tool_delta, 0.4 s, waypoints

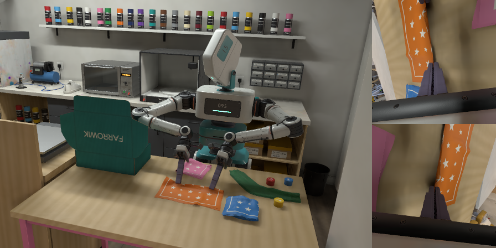R -9 728 1297, -12 75 -66, -19 -67 -72, 2. L 152 727 1252, -36 73 -58, 20 66 72, 2. Base. Camera 747, 1 32 95, 100 -4 0

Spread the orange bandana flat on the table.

R499507496501500500520 L503493496500500501520 B500500500
